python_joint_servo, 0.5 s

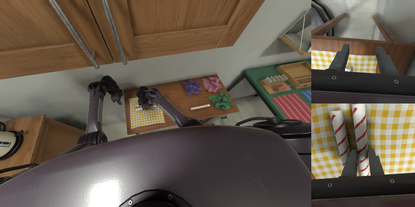R joints 17 -4 -27 67 -33 -82 -30, 467 -6 787, 0 0 -100, -100 0 0, 20. L joints 24 1 1 66 -60 -89 -32, 538 175 841, 0 0 -100, 100 0 0, 50. Torso joints 838. Base. Head -12 63. Camera 118 -12 1529, 44 -9 -89, -20 -98 0
right.servo_j([0.296, -0.068, -0.477, 1.166, -0.574, -1.435, -0.523])
right.gripper.move(0.020)
left.servo_j([0.413, 0.017, 0.025, 1.159, -1.040, -1.559, -0.556])
left.gripper.move(0.050)
torso.move(0.838)
base.move(0.000, 0.000, 0.000)
head.move(-0.201, 1.099)

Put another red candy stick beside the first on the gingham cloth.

right.servo_j([0.305, -0.064, -0.488, 1.142, -0.566, -1.413, -0.525])
right.gripper.move(0.035)
left.servo_j([0.414, 0.017, 0.024, 1.158, -1.040, -1.559, -0.556])
head.move(-0.203, 1.099)
